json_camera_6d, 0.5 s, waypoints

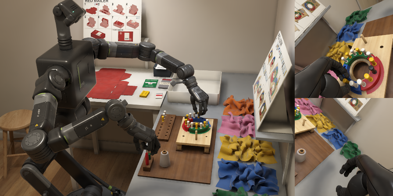R -3 208 1403, 5 89 46, 100 -2 -7, 30, tips 15 24 124, 23 69 126, 6 69 125, -10 40 66, -21 39 59. L 263 76 1848, 9 90 43, -59 -30 75, 14, tips 15 -33 124, 24 -62 125, 6 -62 125, -10 -41 62, -21 -39 57. Base. Camera 1039, -5 -89 -46
{"right": {"position": [-0.003, 0.208, 1.403], "rotation": [0.052, -0.460, 0.886, 0.998, -0.018, -0.068], "gripper": 0.030, "thumb": [0.015, 0.024, 0.124], "index": [0.023, 0.069, 0.126], "middle": [0.006, 0.069, 0.125], "ring": [-0.010, 0.040, 0.066], "little": [-0.021, 0.039, 0.059]}, "left": {"position": [0.263, 0.076, 1.848], "rotation": [-0.799, 0.321, -0.508, -0.595, -0.301, 0.745], "gripper": 0.014, "thumb": [0.015, -0.033, 0.124], "index": [0.024, -0.062, 0.125], "middle": [0.006, -0.062, 0.125], "ring": [-0.010, -0.041, 0.062], "little": [-0.021, -0.039, 0.057]}, "base": [0.000, 0.000, 0.000]}

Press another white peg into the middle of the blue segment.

{"right": {"position": [-0.003, 0.208, 1.403], "rotation": [0.052, -0.460, 0.886, 0.998, -0.019, -0.068], "gripper": 0.029, "thumb": [0.015, 0.024, 0.124], "index": [0.023, 0.069, 0.126], "middle": [0.006, 0.069, 0.125], "ring": [-0.010, 0.040, 0.066], "little": [-0.022, 0.039, 0.059]}, "left": {"position": [0.262, 0.065, 1.843], "rotation": [-0.797, 0.322, -0.511, -0.598, -0.300, 0.743], "gripper": 0.020, "thumb": [0.015, -0.028, 0.124], "index": [0.024, -0.065, 0.125], "middle": [0.006, -0.064, 0.125], "ring": [-0.010, -0.041, 0.065], "little": [-0.022, -0.039, 0.059]}, "base": [0.000, 0.000, 0.000]}
